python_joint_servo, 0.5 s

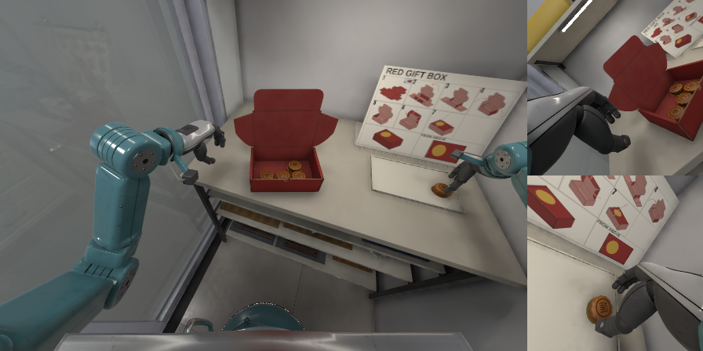R joints 26 57 0 85 32 -75 43, 507 -605 855, 0 1 -100, 69 -73 -1, 65, tips 15 7 124, 21 86 125, 4 87 125. L joints 35 17 -17 132 22 -89 13, 520 129 979, 35 -14 -93, -86 35 -38, 36, tips 15 -22 124, 21 -72 125, 4 -73 125. Torso joints 255. Base. Head 0 50. Camera 166 0 1305, 64 0 -77, 0 -100 0
right.servo_j([0.446, 1.003, -0.002, 1.475, 0.559, -1.310, 0.742])
right.gripper.move(0.065)
right.move_thumb(0.015, 0.007, 0.124)
right.move_index(0.021, 0.086, 0.125)
right.move_middle(0.004, 0.087, 0.125)
left.servo_j([0.620, 0.293, -0.301, 2.296, 0.385, -1.548, 0.225])
left.gripper.move(0.036)
left.move_thumb(0.015, -0.022, 0.124)
left.move_index(0.021, -0.072, 0.125)
left.move_middle(0.004, -0.073, 0.125)
torso.move(0.255)
base.move(0.000, 0.000, 0.000)
head.move(-0.001, 0.881)

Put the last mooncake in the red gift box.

right.servo_j([0.448, 1.000, -0.007, 1.478, 0.553, -1.310, 0.743])
right.move_index(0.021, 0.087, 0.125)
left.move_thumb(0.015, -0.021, 0.124)
left.move_index(0.021, -0.073, 0.125)
